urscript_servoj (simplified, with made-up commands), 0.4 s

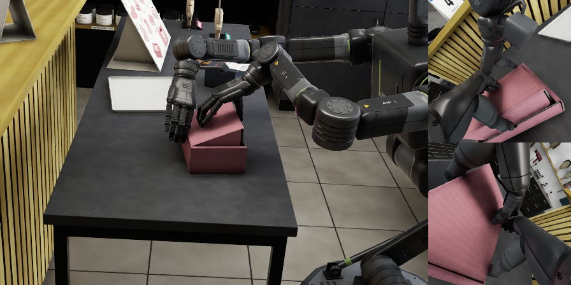R joints 91 11 -64 46 93 -72 -62, 677 -30 865, 19 0 -98, 6 100 1, 96, tips 16 -9 123, 21 105 125, 4 106 126, -12 107 122, -28 103 103. L joints 96 17 -80 98 45 -90 75, 574 -5 899, 10 0 -99, -99 1 -10, 87, tips 15 4 124, 21 -98 125, 4 -99 125, -13 -99 121, -28 -98 106. Torso joints 179. Base. Camera 921 1582 1614, -19 -88 -43, -98 17 7
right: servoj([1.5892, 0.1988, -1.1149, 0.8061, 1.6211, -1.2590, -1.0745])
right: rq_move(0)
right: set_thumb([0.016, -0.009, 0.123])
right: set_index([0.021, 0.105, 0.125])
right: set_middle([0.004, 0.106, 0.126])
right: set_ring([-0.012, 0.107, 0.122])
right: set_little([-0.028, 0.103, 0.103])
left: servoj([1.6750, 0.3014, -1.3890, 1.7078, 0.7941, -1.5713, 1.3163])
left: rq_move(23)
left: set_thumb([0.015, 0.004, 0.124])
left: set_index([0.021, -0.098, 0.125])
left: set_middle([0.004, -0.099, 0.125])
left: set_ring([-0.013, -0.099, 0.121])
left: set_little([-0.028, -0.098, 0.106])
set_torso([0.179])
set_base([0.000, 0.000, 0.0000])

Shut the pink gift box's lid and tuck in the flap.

right: servoj([1.5847, 0.2004, -1.1163, 0.8097, 1.6203, -1.2579, -1.0752])
right: set_thumb([0.018, -0.009, 0.123])
right: set_index([0.022, 0.099, 0.126])
right: set_ring([-0.012, 0.107, 0.121])
right: set_little([-0.028, 0.104, 0.102])
left: servoj([1.6695, 0.3032, -1.3871, 1.7008, 0.8735, -1.5848, 1.3113])
left: rq_move(59)
left: set_thumb([0.015, -0.002, 0.125])
left: set_index([0.022, -0.097, 0.125])
left: set_middle([0.004, -0.091, 0.126])
left: set_ring([-0.013, -0.098, 0.121])
left: set_little([-0.028, -0.099, 0.106])
set_torso([0.180])
